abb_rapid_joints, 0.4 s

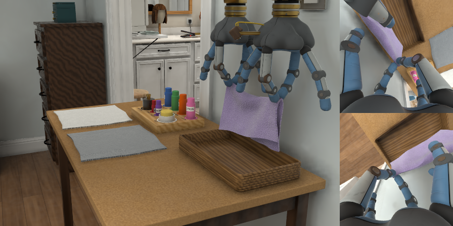R joints 45 65 -85 83 65 -92 21, 755 -290 206, -1 0 -100, 96 26 -1, 1, tips 0 -15 176, 116 0 177, 0 6 173, -116 0 176. L joints 6 68 -81 64 66 -88 71, 764 -80 202, -1 0 -100, -96 -26 1, 2, tips 0 13 175, 116 0 177, 0 -9 174, -116 0 177. Torso joints 506. Base. Camera 162 -975 408, 40 88 -27, 91 -41 0
T_ROB_R: MoveAbsJ [45.4,65.0,-84.8,83.2,64.5,-92.0,21.0], vmax, fine, tool0;
T_ROB_R: g_MoveTo 1.2;
T_ROB_R: Set_thumb [0.0,-15.2,176.2];
T_ROB_R: Set_index [116.0,-0.1,176.6];
T_ROB_R: Set_middle [-0.3,5.6,173.3];
T_ROB_R: Set_ring [-116.1,0.3,176.4];
T_ROB_L: MoveAbsJ [5.9,67.6,-80.5,63.5,66.1,-88.0,71.4], vmax, fine, tool0;
T_ROB_L: g_MoveTo 2.2;
T_ROB_L: Set_thumb [0.0,12.6,175.1];
T_ROB_L: Set_index [115.6,-0.2,177.0];
T_ROB_L: Set_middle [0.4,-9.2,173.6];
T_ROB_L: Set_ring [-115.6,-0.1,177.1];
Set_torso [505.9];
Set_base [0.0,0.0,0.0];

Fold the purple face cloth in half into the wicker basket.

T_ROB_R: MoveAbsJ [42.5,65.2,-85.1,77.2,64.5,-88.8,18.6], vmax, fine, tool0;
T_ROB_R: g_MoveTo 0.5;
T_ROB_R: Set_thumb [0.0,-6.1,171.0];
T_ROB_R: Set_index [116.4,0.0,176.8];
T_ROB_R: Set_middle [-0.2,-4.3,167.2];
T_ROB_R: Set_ring [-115.7,0.3,176.6];
T_ROB_L: MoveAbsJ [3.6,67.3,-80.0,57.1,65.6,-85.3,67.8], vmax, fine, tool0;
T_ROB_L: g_MoveTo 0.0;
T_ROB_L: Set_thumb [0.0,6.3,171.4];
T_ROB_L: Set_index [115.2,-0.2,177.1];
T_ROB_L: Set_middle [0.2,0.1,168.1];
T_ROB_L: Set_ring [-115.5,-0.1,177.1];
Set_base [0.0,-0.1,0.0];
